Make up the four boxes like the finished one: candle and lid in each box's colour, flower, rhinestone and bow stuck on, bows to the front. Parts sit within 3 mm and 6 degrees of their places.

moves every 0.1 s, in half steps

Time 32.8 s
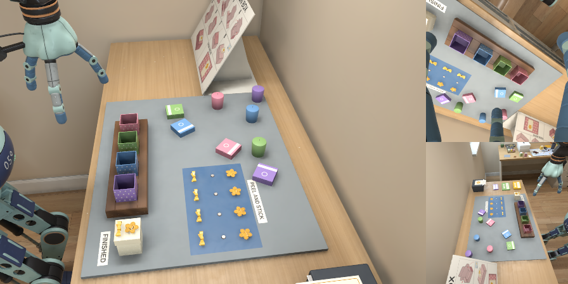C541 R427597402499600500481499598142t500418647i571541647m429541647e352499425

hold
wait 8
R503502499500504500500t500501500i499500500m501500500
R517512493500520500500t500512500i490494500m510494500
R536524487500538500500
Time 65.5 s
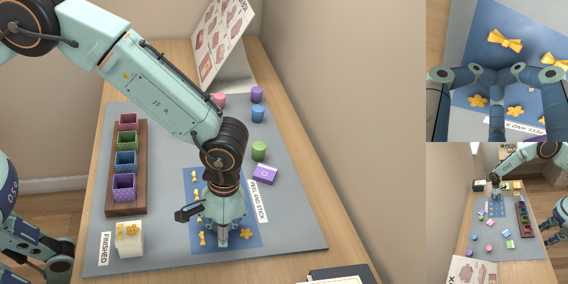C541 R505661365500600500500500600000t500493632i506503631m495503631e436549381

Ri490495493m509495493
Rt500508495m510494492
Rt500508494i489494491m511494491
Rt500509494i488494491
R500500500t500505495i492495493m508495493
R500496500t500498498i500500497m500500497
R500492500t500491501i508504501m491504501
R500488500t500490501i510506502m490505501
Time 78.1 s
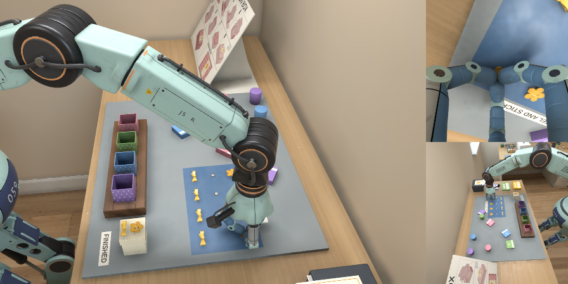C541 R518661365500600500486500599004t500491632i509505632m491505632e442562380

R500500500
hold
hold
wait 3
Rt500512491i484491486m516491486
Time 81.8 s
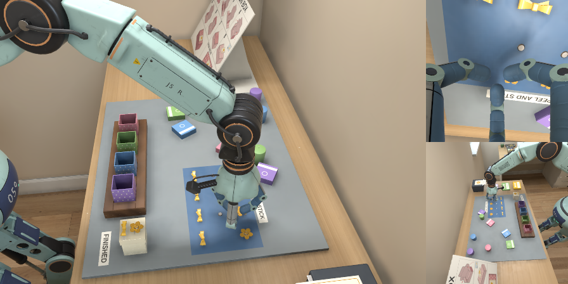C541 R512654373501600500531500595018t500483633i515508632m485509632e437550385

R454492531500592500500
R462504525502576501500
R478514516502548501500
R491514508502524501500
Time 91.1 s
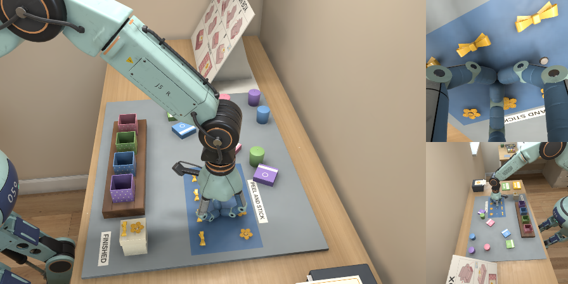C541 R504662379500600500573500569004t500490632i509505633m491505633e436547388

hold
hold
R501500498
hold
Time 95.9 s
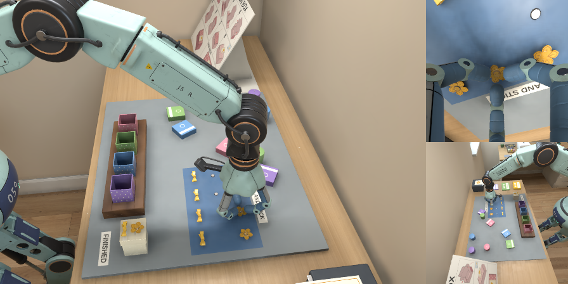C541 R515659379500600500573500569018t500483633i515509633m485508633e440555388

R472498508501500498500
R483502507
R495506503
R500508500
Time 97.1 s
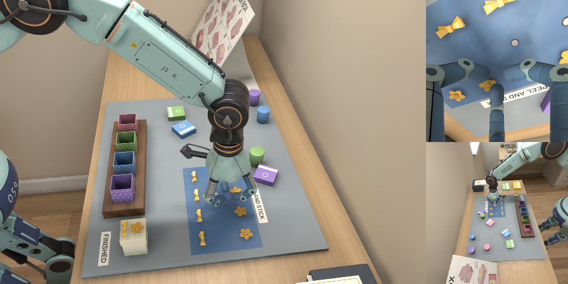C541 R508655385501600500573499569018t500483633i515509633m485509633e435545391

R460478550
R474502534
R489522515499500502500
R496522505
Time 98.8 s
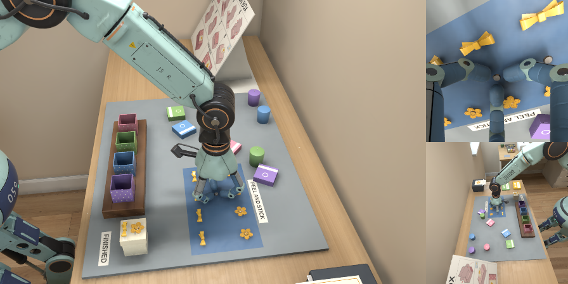C541 R502662393500600500573500569017t500484632i514508632m485508632e435545395

Rt500504500
Rt500504501i496498501m504498501
Ri497498501m504498501
Rt500504501i497498501
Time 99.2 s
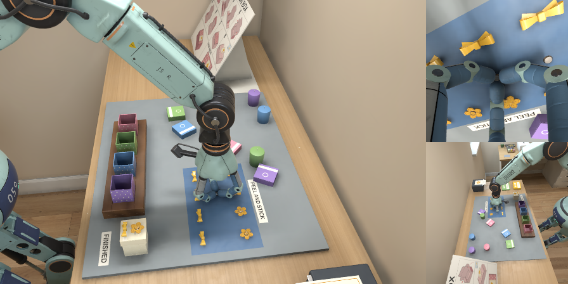C541 R502662393500600500573500569006t500489632i509506632m490506633e435545395

Rt500504500i496497500m500499500
Rt500499500i496497500
Rt500503498i496497497m504497497
Rt500507494i490494491m512494491
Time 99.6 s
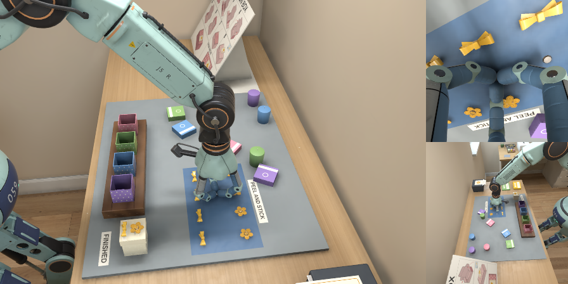C541 R502662393501600500573500569004t500490633i507505633m490505633e435545395

Rt500513491i486491486m518491486
Rt500514490i484490485m519490484
hold
Rt500513490
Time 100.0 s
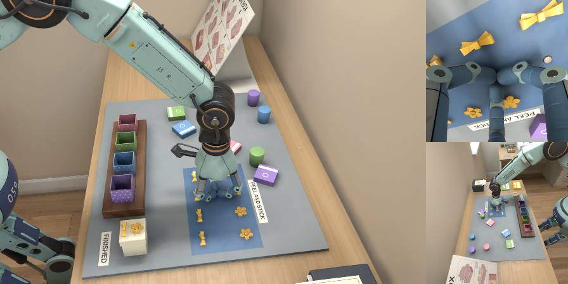C541 R502662393501600500573500569004t500490633i507505633m490505633e435545395

hold
hold
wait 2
R500502500
hold
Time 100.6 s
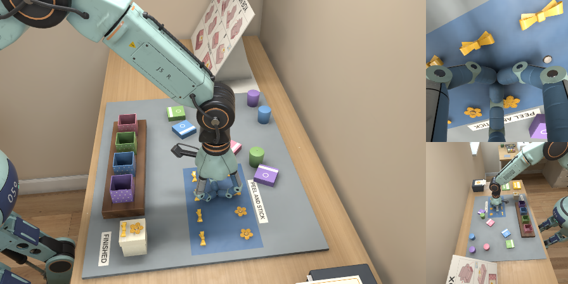C541 R502662393500600500573500569004t500490633i507505633m490505633e435545395

hold
hold
R500500500
hold
hold
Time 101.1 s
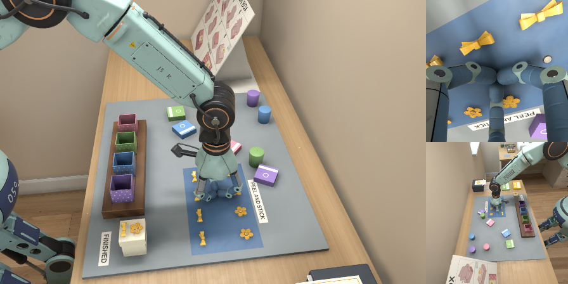C541 R502662393500600500573500569004t500490633i507505633m490505633e435545395

R498498499
R501496498
R500496500
R500496500t500511492i485492487m515492487
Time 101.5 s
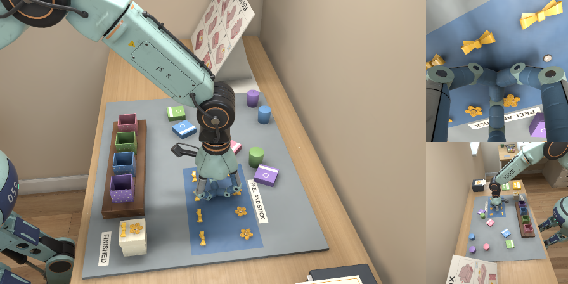C541 R502661393500600500573500569000t500493631i505503631m494503631e435544395

R500496500
hold
Rt500511492i485491487
hold
Ri486492488m514492488
R500496500t500505496i493495493m508496493
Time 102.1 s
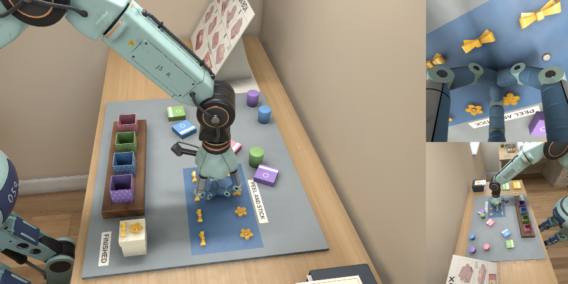C541 R502661392500600500573500569000t500493631i505503631m494503631e435544395

R500492500t500495500i503502499m497502499
R500490500t500489502i510506502m491505502
R500490500m491505502
R500494500
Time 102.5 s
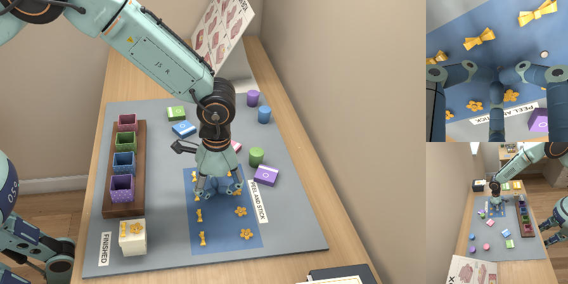C541 R502659393500600500573500569013t500485632i512507632m488507632e434543395

R500498500
hold
Rt500501500i500499500m501500500
R500500500500498500500m501500500
R499502504500494500500
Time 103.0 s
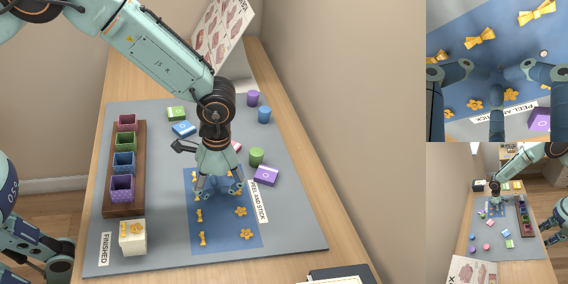C541 R502658392500600500572500569018t500483633i515509633m485508633e434543395

R498506506500490500500
R498510506500488500500
R499512504500488500500
R499514504
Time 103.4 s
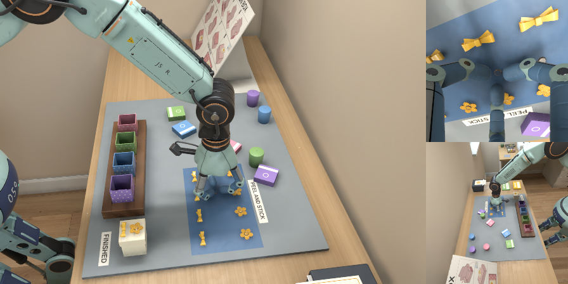C541 R502660394500600500566500575017t500484633i515508633m486508633e434543396

R499514502
R500512500
hold
R501506498t500499500i500501500
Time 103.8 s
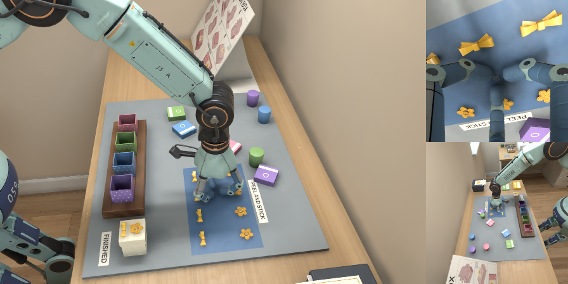C541 R502662394500600500566500575017t500484632i515508632m486508632e435544396

Rm499500500
hold
Ri500501501
hold
Rt500498502m499500501
Rt500503501i497498501m503498501
Rt500504501
Ri496498501m504498501
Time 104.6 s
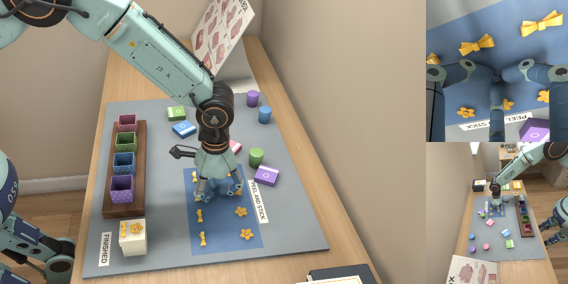C541 R502662394501600500566500575013t500486632i513507632m488507632e435545396

Rt500504500i496498500m504497500
Rt500504500i496498500m504497500
Ri496498500m504498500
Rt500504501i496498501m504498501
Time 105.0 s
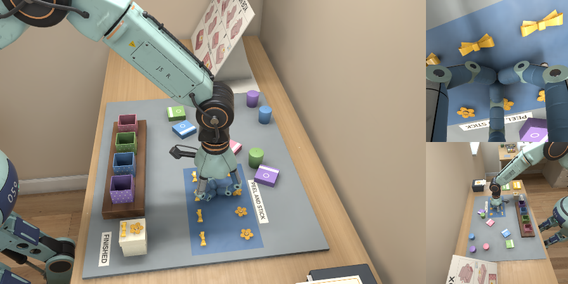C541 R502662394501600500566500575004t500490632i509505632m491505632e435544396

Rt500502498i496498497m504498497
Rt500507494i490494491m511494491
Rt500511490i484491484m516490484
R500506500
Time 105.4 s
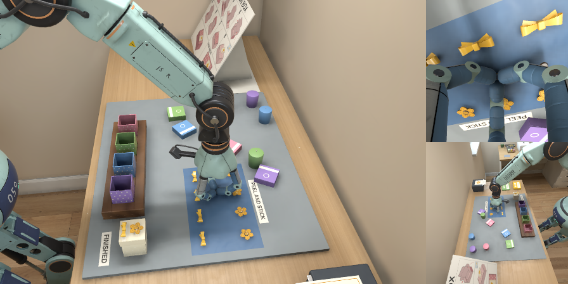C541 R502662394501600500566500575004t500490632i509505632m491505632e435544396

Rt500512491
Rm517491485
R500506500i484491486
hold
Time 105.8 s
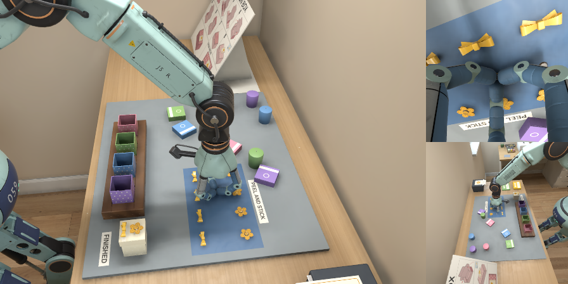C541 R502662394501600500566500575004t500490632i509505632m491505632e435544396

R500506500
R500504500
hold
hold
hold
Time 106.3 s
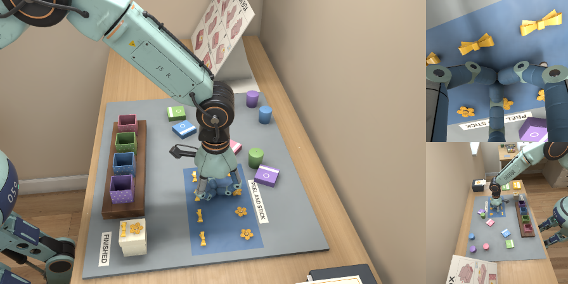C541 R502662394500600500566500575004t500490632i509505632m491505632e435544396

R500502500
hold
R500500500
hold
R500498500
R500496500
R500494500t500511493i486492489m515492488
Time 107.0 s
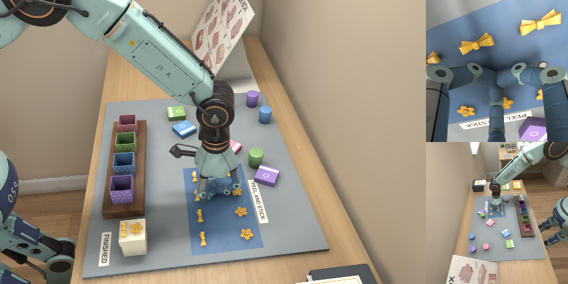C541 R502661394500600500566500575000t500493630i506503630m494503630e435544396

hold
Rt500502503i498499503m502499503
Rt500503502m502499502
Rt500503498i496498498m505498497
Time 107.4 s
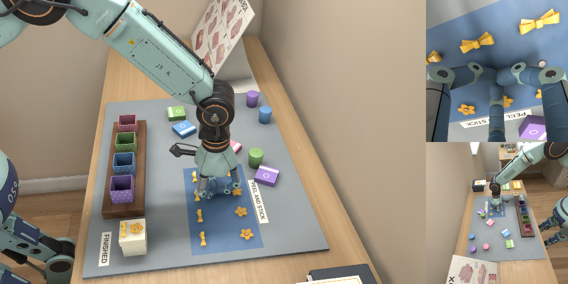C541 R502661394500600500566500575000t500492634i506504633m493503634e435544396

Rt500508493i491495492m510494491
R500498500t500504495i494496494m507496493
R500494500t500497498i502501498m498501497
R500490500t500491500i509504500m492505500
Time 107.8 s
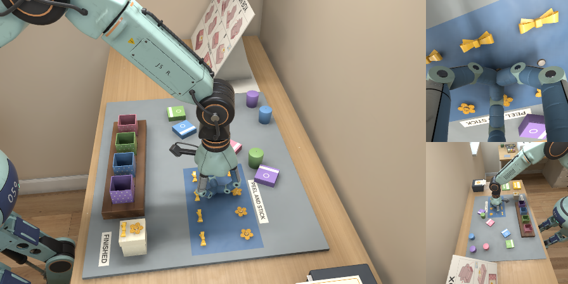C541 R502660394500600500566500575000t500492632i506503631m494503632e434543396

R500488500t500491500i509505501m491505500
Ri507504502m494504502
Rm497502501
hold
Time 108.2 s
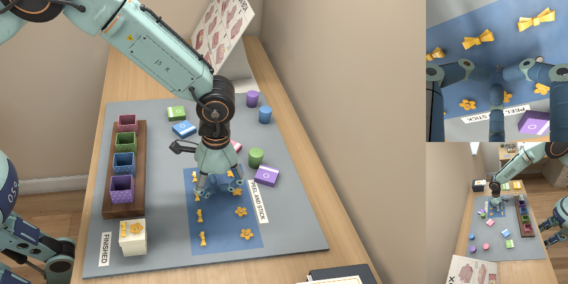C541 R502659394500600500566500575017t500483632i514508632m486508633e434543396

hold
R497502501500494500500
R497504503500486500500
R496508505500482500500
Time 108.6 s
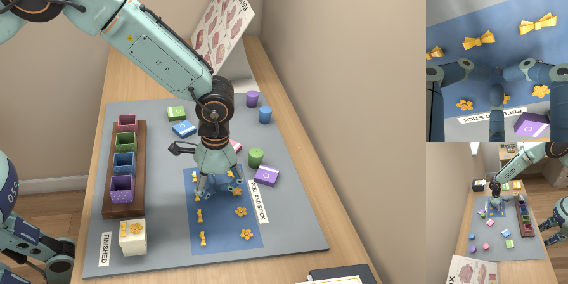C541 R502659394500600500561500580017t500483632i515508633m486508633e434543396

R497512503499484502500
R499514502499490502500
R500514500
R500510500
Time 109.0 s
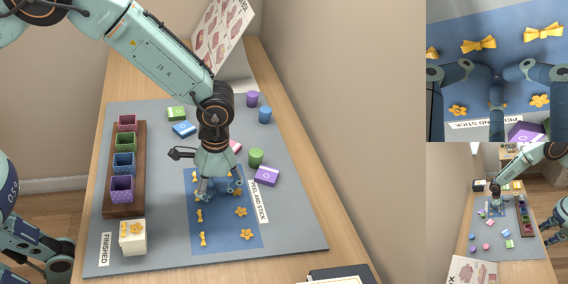C541 R501662395500600500556500583017t500483632i514508632m486508632e435544396

R500506500
hold
hold
Rt500500501
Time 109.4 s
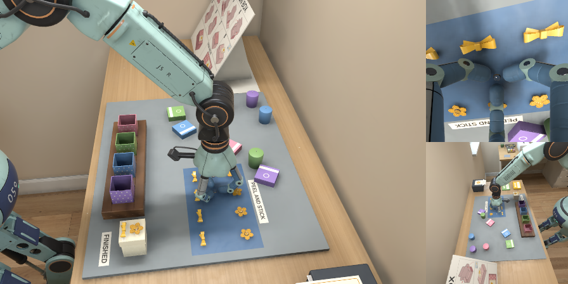C541 R501662395500600500556500583017t500483632i514508632m486508632e435544396

hold
Rm499501501
Ri500501501
Rt500505501i496498501m504498501
Rt500505500m504498500
R500506500
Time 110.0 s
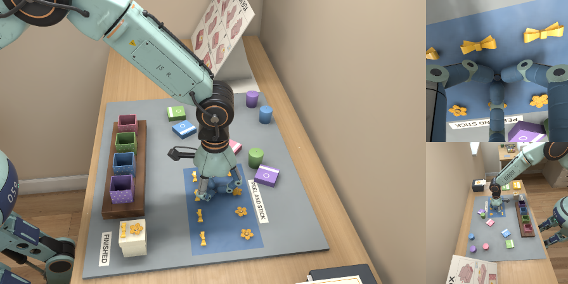C541 R501662395500600500556500583010t500488632i511507632m489507632e435544396

Rt500504500i496497500m504497500
Rt500504500i496498500m504498500
Ri496498501
Rt500500499i499500500m501499500
R500506500t500505496i493496494m508495494
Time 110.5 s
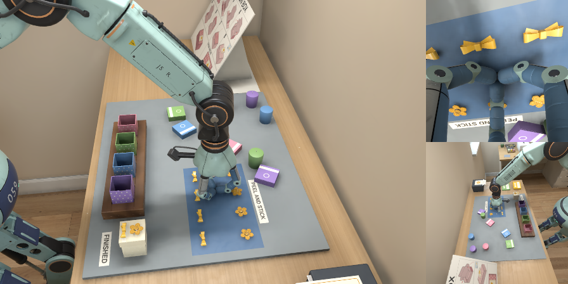C541 R501662395500600500556500583004t500490633i509505633m491505633e435544396

Rt500510492i487492488m514492488
Rt500512491i484491485m517491485
hold
hold
hold
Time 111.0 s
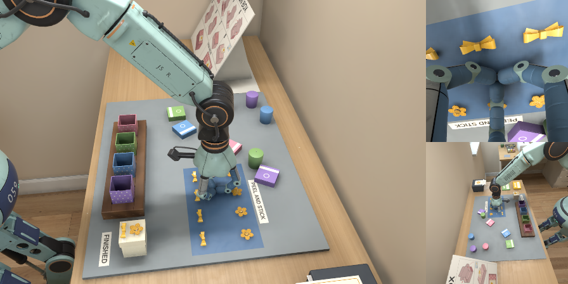C541 R501662395500600500556500583004t500490632i509505632m491505632e435544396

R500504500
hold
hold
R500502500
hold
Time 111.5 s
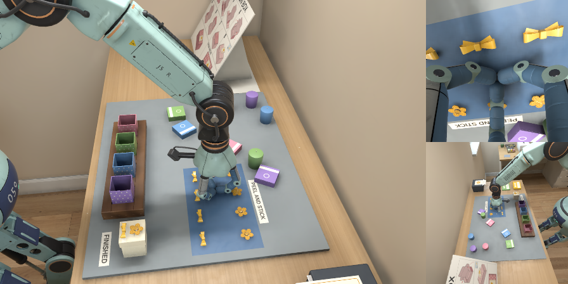C541 R501662395500600500556500583004t500490632i509505632m491505632e435544396

hold
R500500500
hold
hold
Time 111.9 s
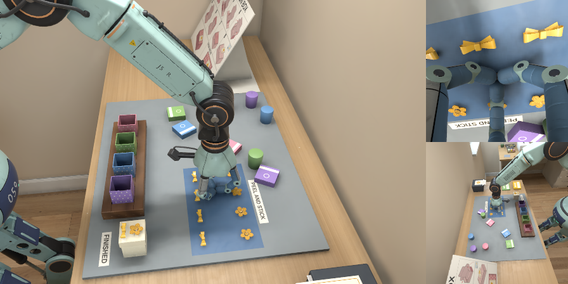C541 R501662395500600500556500583004t500490632i509505632m491505632e435544396

R500498500
hold
R500500500t500510493i486492489m513492489
R500496500
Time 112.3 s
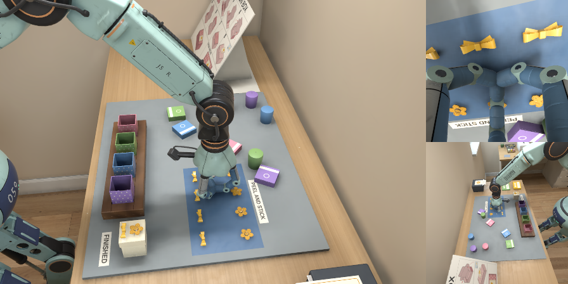C541 R501662395500600500556500583000t500493630i506503630m494503630e435544396

R500494500t500502503i498499503m502499503
hold
Rt500500501i500501501m500500501
Rt500507494i491495493m509494492
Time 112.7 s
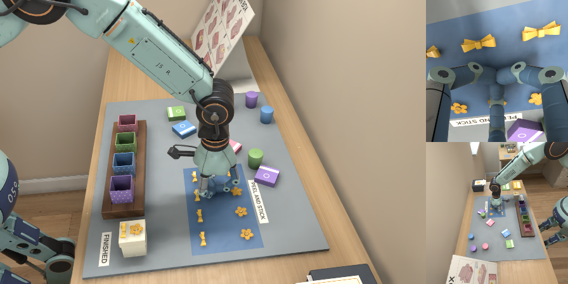C541 R501661395500600500556500583000t500492634i507504633m493504634e434544396

Rt500508493i490494492m511494491
R500498500t500507495i492495494m509495493
R500496500t500500498i499500498m501499497
R500492500t500492500i507504500m493504500
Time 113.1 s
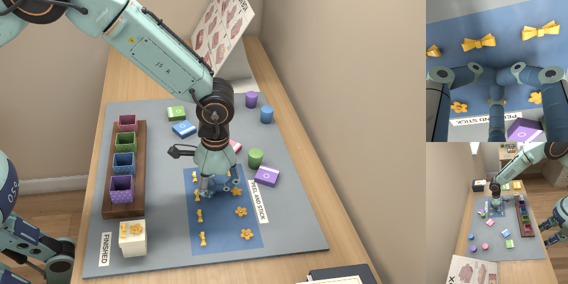C541 R501660395500600500556500583000t500492633i506503632m494503632e434543396

R500490500t500490500i509505500m491505500
R500490500i508505501
Rt500496500i504503501
hold
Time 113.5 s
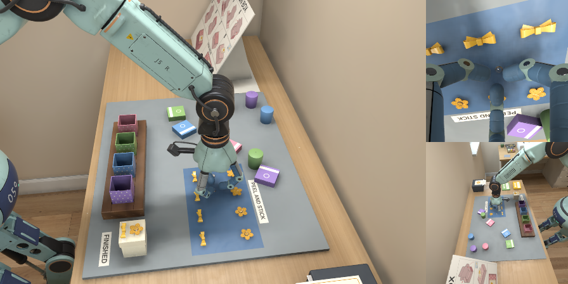C541 R501659395500600500556500583017t500483633i514508632m486508632e434542396

hold
R499508502
R496514505
R496516505
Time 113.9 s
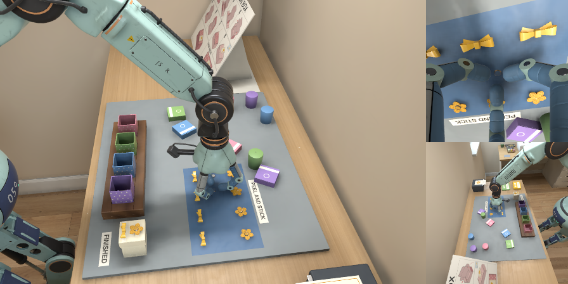C541 R501660395500600500556500583018t500483632i514508632m485508632e434543397

R499514502
R500512500
R500508500
hold
Ri501500501
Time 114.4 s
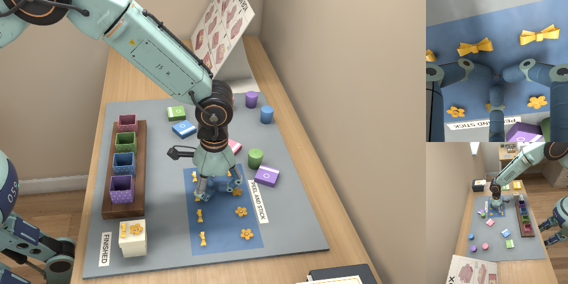C541 R501662395500600500556500583017t500483632i514508632m485508632e435544397

Rt500500501
hold
Rm500501501
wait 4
Rt500504501i497498501m504498501
hold
Rt500504500i496498500
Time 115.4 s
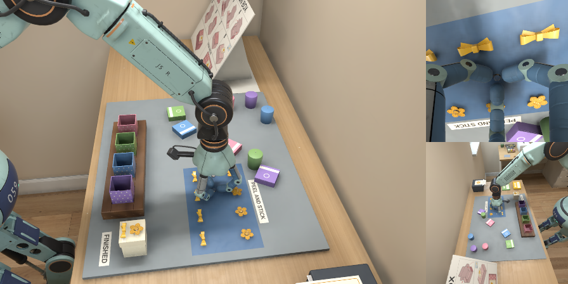C541 R501662395500600500556500583012t500486632i512507632m488507633e435544397

Rt500504500i496498500m504497500
Rt500504500i496498500m504497500
Rm504498500
Rt500504501i496498501m499500501
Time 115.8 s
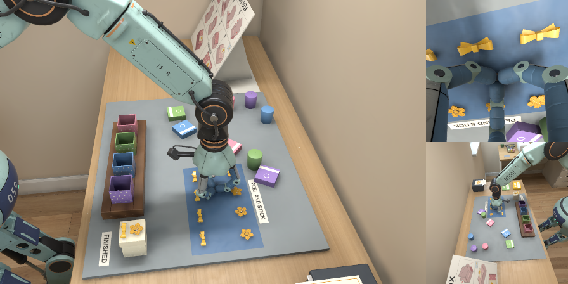C541 R501662395500600500556500583004t500490633i509505633m491505633e435544397

Rt500501499i497498498m503498498
Rt500506495i491494492m510494492
Rt500510491i486491486m516491486
Rt500512490i484490485m518490485
hold
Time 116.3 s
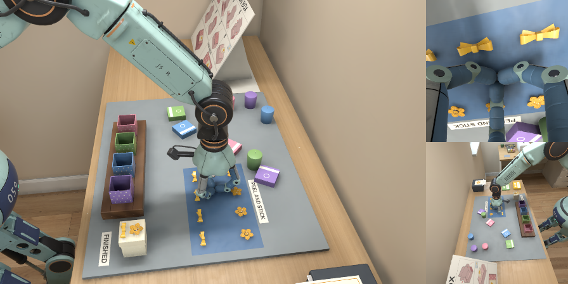C541 R501662395500600500556500583004t500490632i508505632m491505632e435544397

hold
R500504500
hold
hold
R500502500
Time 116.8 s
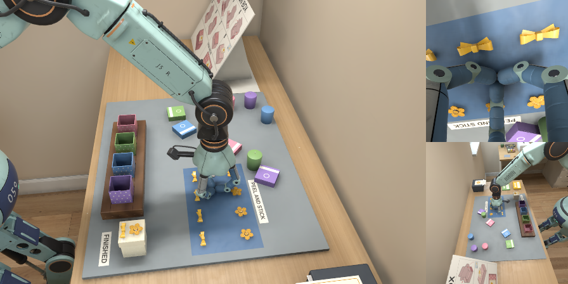C541 R501662395500600500556500583004t500490632i508505632m491505632e435544397

hold
hold
hold
R500500500
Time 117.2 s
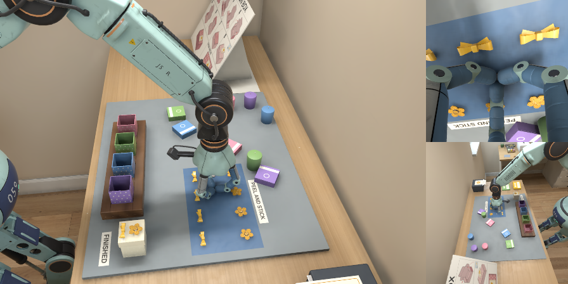C541 R501662395500600500556500583004t500490632i508505632m491505633e435544397

hold
R500500500
R500500500t500510493i486493488m514492488
R500498500
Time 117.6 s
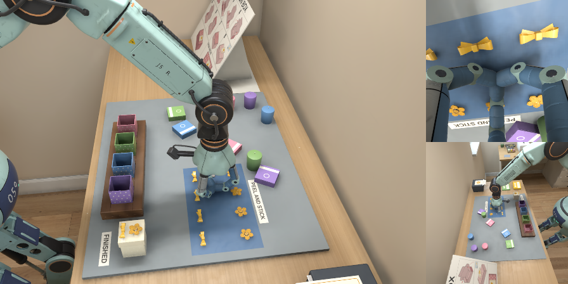C541 R501662395500600500556500583000t500493630i506503630m494503630e435544397

R500496500t500502503i498500503m502499503
hold
Rt500501501i499500501m501500501
Rt500503497i496498497m505497496
R500500500t500504497i496498497m505497496
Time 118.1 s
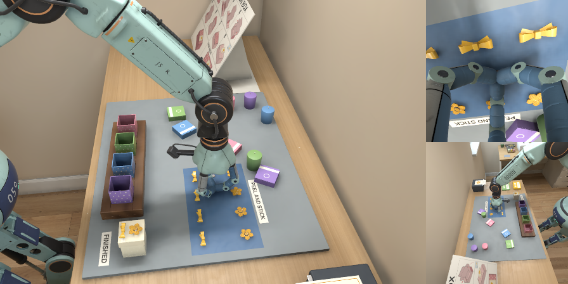C541 R501661395500600500556500583000t500492634i506504633m493504634e434543397

R500498500t500502498i497499498m503498497
R500494500t500497499i502501500m498501499
R500492500t500492499i507504500m493504499
R500490500t500491500i508505500m492504499
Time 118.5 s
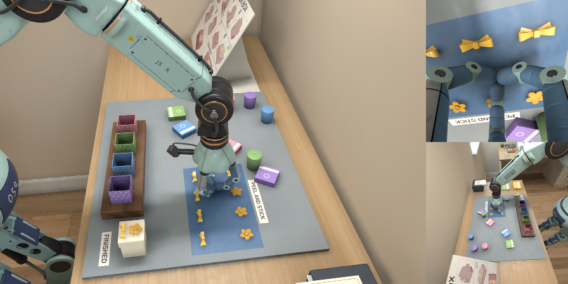C541 R501660395500600500556500583004t500489633i508505632m492505633e434543397

R500490500
Rt500497500
hold
hold
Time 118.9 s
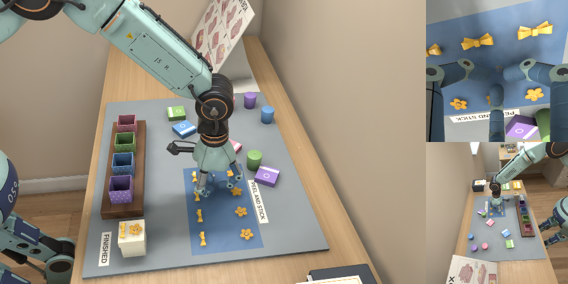C541 R501659395500600500556500583018t500483633i514509633m486508632e433542397

R500500500500498500500
R499502502500488500500
R499504504500478500500
R497508503500474500500
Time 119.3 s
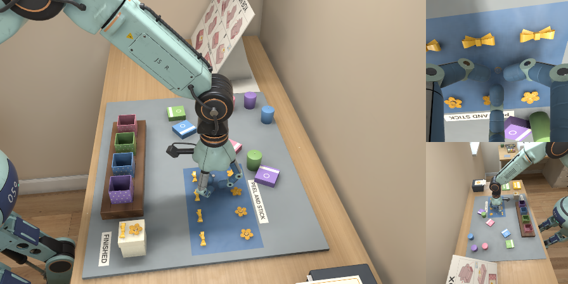C541 R501659396500600500548500588018t500483632i515509633m485508632e434542397

R497512503500474500500
R497514501500484500500
R500514500
R500512500
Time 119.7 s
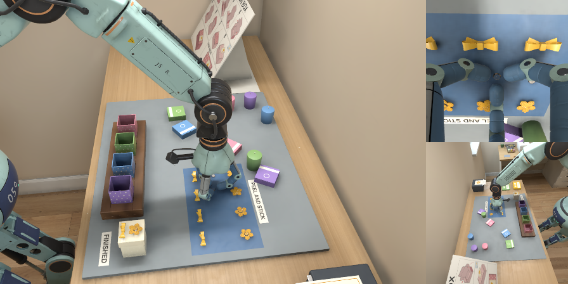C541 R501662396500600500538500593018t500483632i515509632m485508632e434543397

R500508500
hold
hold
Rt500505501i497498501m504498501
hold
